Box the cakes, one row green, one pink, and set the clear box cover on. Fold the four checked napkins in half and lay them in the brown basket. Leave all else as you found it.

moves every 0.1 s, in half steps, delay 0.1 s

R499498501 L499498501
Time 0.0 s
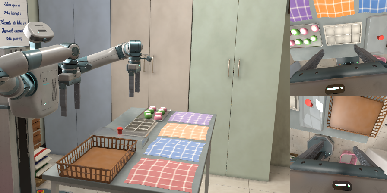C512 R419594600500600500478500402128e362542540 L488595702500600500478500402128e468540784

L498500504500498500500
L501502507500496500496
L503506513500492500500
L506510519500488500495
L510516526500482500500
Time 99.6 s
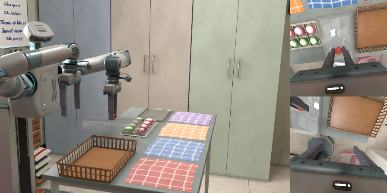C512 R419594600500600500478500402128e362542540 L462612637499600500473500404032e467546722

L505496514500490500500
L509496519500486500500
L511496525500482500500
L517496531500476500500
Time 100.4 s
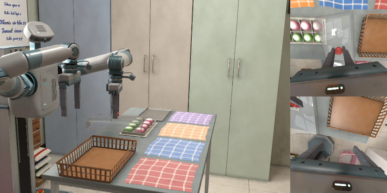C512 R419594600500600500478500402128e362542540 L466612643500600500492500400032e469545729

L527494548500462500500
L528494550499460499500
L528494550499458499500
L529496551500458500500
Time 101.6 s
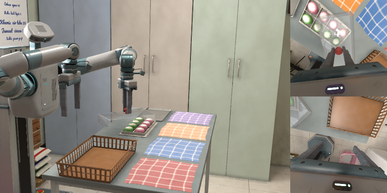C512 R419594600500600500478500402128e362542540 L480611665500600500552500415032e472542750

L527500548500460500500
L528502550500460500500
L528502550500460500500
L529504551500460500500
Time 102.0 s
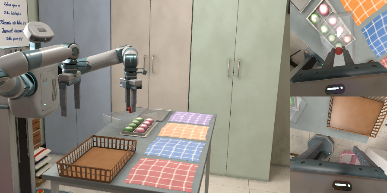C512 R419594600500600500478500402128e362542540 L484612672500600500569500428032e472542757

L529504551500460500500
L528504550500460500500
L527506548500462500500
L524506545500464500500
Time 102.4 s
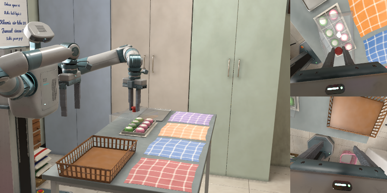C512 R419594600500600500478500402128e362542540 L489613680500600500583500445032e472542763

L523506541500468500500
L520506538499470499500
L518506532499474499500e497500524
L514508528500478500500e497500518
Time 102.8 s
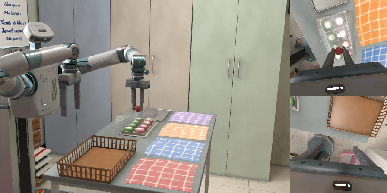C512 R419594600500600500478500402128e362542540 L493614686500600500592500462032e472543769

L509508522500484500500
L506508516500488500500
L504510510
L501512507
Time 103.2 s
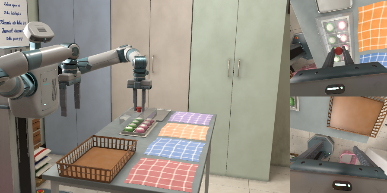C512 R419594600500600500478500402128e362542540 L495616690500600500596500471032e471543772

L498516504
L499518501
L499520501
L499520501
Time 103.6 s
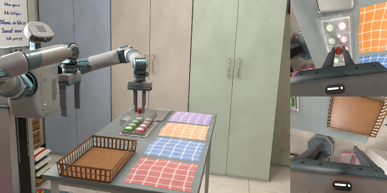C512 R419594600500600500478500402128e362542540 L495618690500600500596500473032e472544772

L499516501
L499510501
hold
hold
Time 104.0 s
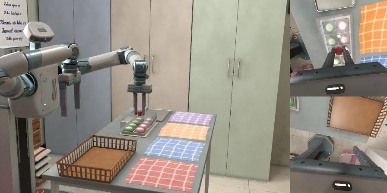C512 R419594600500600500478500402128e362542540 L495622690500600500596500473032e472546772

hold
L498498504
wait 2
L499500501
L499502501
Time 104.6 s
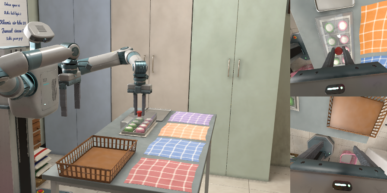C512 R419594600500600500478500402128e362542540 L495622690500600500596500473032e472546772

L499506501
L500510503
L500512503500502500500
L500514503
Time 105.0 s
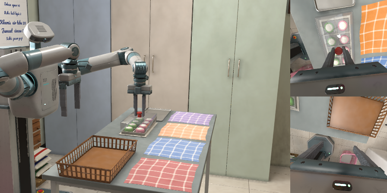C512 R419594600500600500478500402128e362542540 L495623690500600500596500473032e472547772

L499514501
L499512501
L499510501500500500500
L499508501
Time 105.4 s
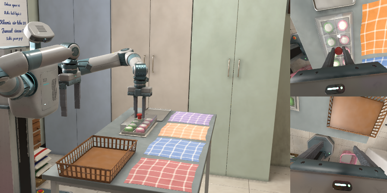C512 R419594600500600500478500402128e362542540 L496626690500600500596500472032e473548772

L499506501
L499506501
L499504501
L497504503
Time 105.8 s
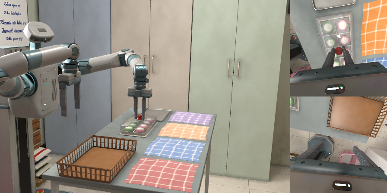C512 R419594600500600500478500402128e362542540 L496628690500600500596500472032e473549772

hold
L497502503
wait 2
L500504503500500500519
hold
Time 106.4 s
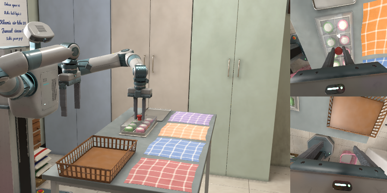C512 R419594600500600500478500402128e362542540 L496628690500600500596500472032e473549772

hold
hold
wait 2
R501498504500502500500 L497492503
R505500509500504500497 L498486504
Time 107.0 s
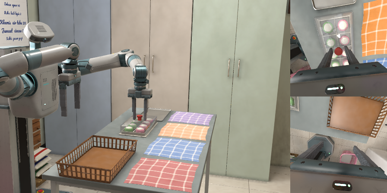C512 R419594600500600500478500402128e362542540 L496628690500600500596500472051e473550772

R512502513500508500500 L498474504
R519504518500512500497 L500466506
R527506524500516500500 L499458508
R535508530500520500496 L501458510
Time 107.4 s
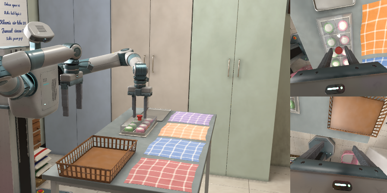C512 R422595601500600501474501404122e364541540 L496625691500600500596500472051e473548772

R543510537500524500500 L501462513
R551512543500528500495 L501472513
R557516546500532500500e569472532 L502482511
R562518552500534500495 L503490513
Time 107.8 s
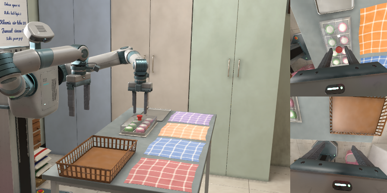C512 R429597607499600501461500408113e372538543 L496619692500600500596500472051e472546773

R568518555500536500500 L506494516
R572518560500540500494 L510496520
R576520561500542500500 L514498522
R578522564501544499493e587478556 L517498525e498502515
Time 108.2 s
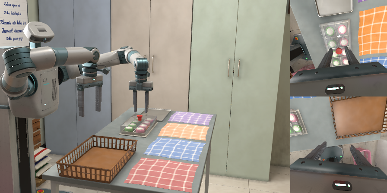C512 R440600615498600501443500418102e384533550 L497619694500600500596500472051e472545775

R582522566501546499500 L520500528497500500500e497502518
R585522569501546499494 L522498531
R585524569501548499500 L526498533
R586524570501548499494 L528500534
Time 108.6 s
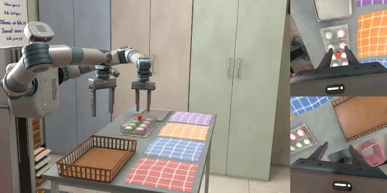C512 R453604625498600501424499435089e398530559 L501619698500600499596500472051e471545778

R589524571501550499500 L531500534499500501500
R589524571501550499493e582498577 L530500537
R589524571501548499500e579500580 L532498536
R586524570501548499494e574502581 L533498537497500500500
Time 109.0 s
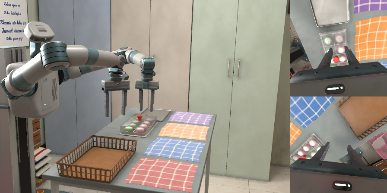C512 R467608636498600502410499457076e411529570 L506619704499600498596500472051e470547782

R585524569501546499500 L532498536
R582524566501546499495 L532498536
R580522563500544497500 L531500534
R577520560500544497495 L531500534497502500500
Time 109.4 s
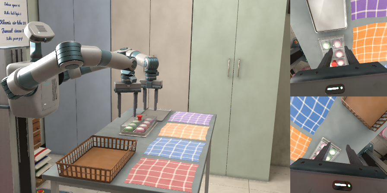C512 R481612647498600503402499482065e423530583 L511619710499600497596500472051e470548785

R573520558502542496500 L532500533
R570518555503540497496 L531498532
R566516551503536497500 L528498529
R560516546501532499497 L524498527
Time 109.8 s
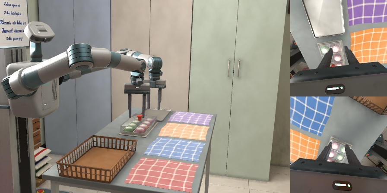C512 R493615656500600504400499505056e431532595 L517619715499600496596500471051e470549788

R553514541500530497500 L521498524
R546512537500526497500e530516559 L520498522500500500500
R538510531500522497500e524512551 L516498518
R531508523501518499497 L513498515
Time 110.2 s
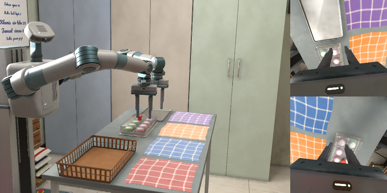C512 R502618663501600504402500521053e437535604 L520619719499600496596500471051e469550789

R523504517501514499500 L508498509499500499500
R515502511 L505496506
L503496503
L499496501500500500500
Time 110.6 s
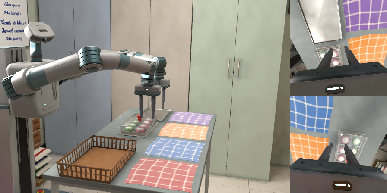C512 R506619666501600505404500528050e439536610 L522619721499600495596499471051e469551790

hold
hold
R497498500 L499498499
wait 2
R494496500
hold
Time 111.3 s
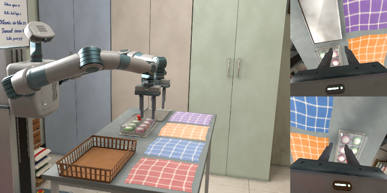C512 R506619666501600505404500528050e439536610 L522619721499600495596500471051e469551790

hold
hold
hold
B502500500
B509500500
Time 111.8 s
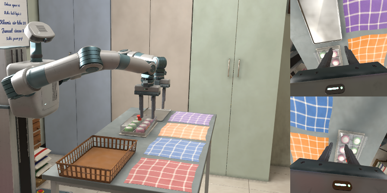C512 R506619666501600505404500528050e439536610 L522619721499600495596500471051e469551790

B520500500
B530500500
L503504497 B538500500
B544500499
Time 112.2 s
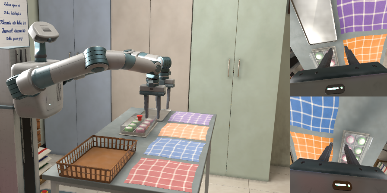C512 R515619664502600505404500528050e447536609 L532619719499600495596500471051e476551788

B548500499
B548500500
B546500500
B543500500
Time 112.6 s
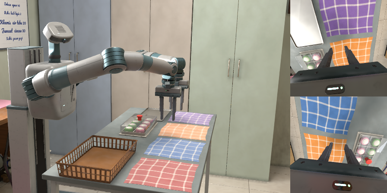C512 R535619659501600505404500528050e465536604 L551620714499600495596500471051e496551784

B537500500
B529500500
B519500499
hold
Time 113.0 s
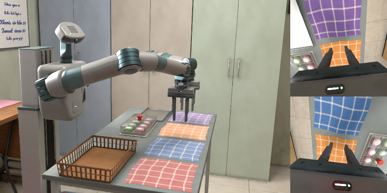C512 R549619656501600505404500528050e481536600 L566620711499600495596500471051e511551781

hold
hold
hold
R503502497500502500500
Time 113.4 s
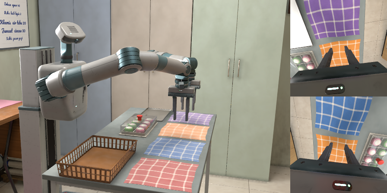C512 R549618656502600505404500528050e482536600 L565619711499600495596499471051e513551781

hold
hold
hold
hold
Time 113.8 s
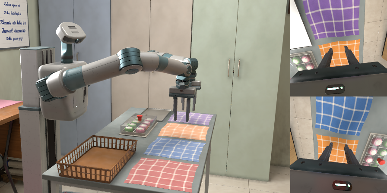C512 R549619656501600505404500529050e483536600 L566619710499600495596500471051e513551780

hold
hold
R497504500 L497504497
R499510501 L497508497
R500520503 L496520496
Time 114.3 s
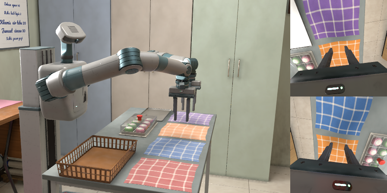C512 R549619656502600505404500529050e483536600 L566620710499600495596500471051e513551780

R501530504499500501500 L498528494501500499500
R501540504 L499540493503500500500
R502548506497500500500 L499546493
R504554504497500500500 L499552490504500499500
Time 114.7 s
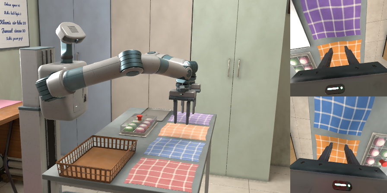C512 R550624657501600504404500529050e484538601 L566625710499600496596500471051e514553780

R502556506 L498552491
R502554506497500500500 L498552491
R502550506 L499548493501500499500
R501542504 L498542494
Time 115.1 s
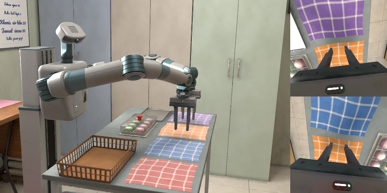C512 R551633658501600503404500529050e486543603 L566633708499600498596500471051e515557778

R500536503 L498534494
R499526501500500500500 L497524497
R497518500 L497518497
R499514499 L499514499
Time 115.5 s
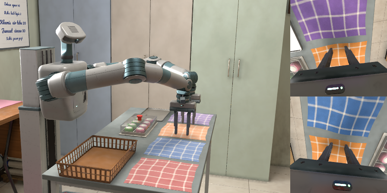C512 R551639658501600502404500529050e488547604 L566639708499600498596500471051e516560777

R499512499 L497512500
R499510499 L497510500
R497508500 L497508500
R497504500
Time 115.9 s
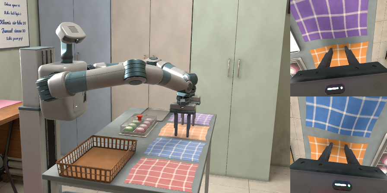C512 R551641658501600502404500529050e488549604 L566641708499600498596500471051e516562777

R497504500 L499502499
hold
hold
R497504500500500500496 L499502499500500500496
hold
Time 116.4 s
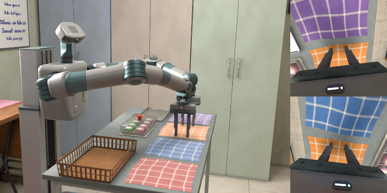C512 R551641658501600502404500529050e488549605 L566641708499600498596500471051e516562777

R497504500500500500497 L499502499500500500497
hold
R499504499500500500496 L497502500500500500496
hold
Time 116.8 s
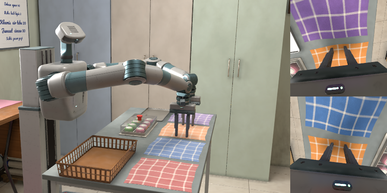C512 R551641658501600502404500529044e488549605 L566641708499600498596500471044e516562777

R499504499500500500497 L497502500500500500497
hold
R499504499500500500496 L499502499500500500496
hold
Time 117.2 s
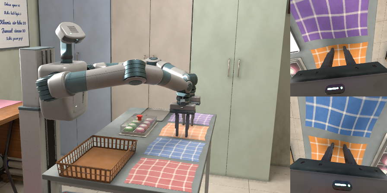C512 R551641658500600502404500529038e488549605 L566641708499600498596500471038e516562777

R497504500500500500496 L499502499500500500496
hold
R497504500501500499497 L499502499500500500497
hold
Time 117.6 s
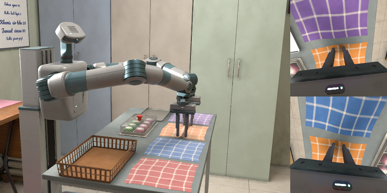C512 R551641658500600501404500529031e488549605 L566641708499600498596500471031e516562777

hold
R499504499
R499504499500500500496 L497502500500500500496
hold
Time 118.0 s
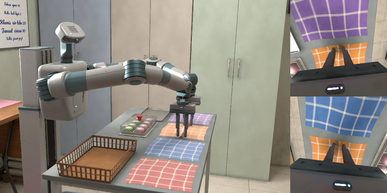C512 R551641659501600502404500529029e488549605 L566641708499600498596500471028e516562777

R499504499500500500496 L497502500500500500496
hold
R499504499500500500497 L499502499500500500497
hold
